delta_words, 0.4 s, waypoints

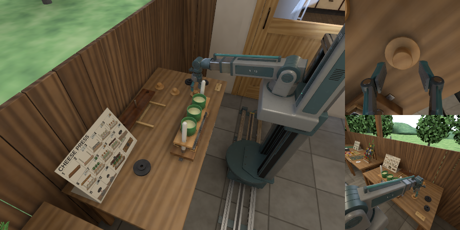R 174 957 1189, 0 100 0, 88 0 48, 56. Base. Camera 1030, -1 73 68, 100 1 0

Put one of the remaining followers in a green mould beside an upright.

R left 1 down 6 away 1 tipaway 0 B500500500
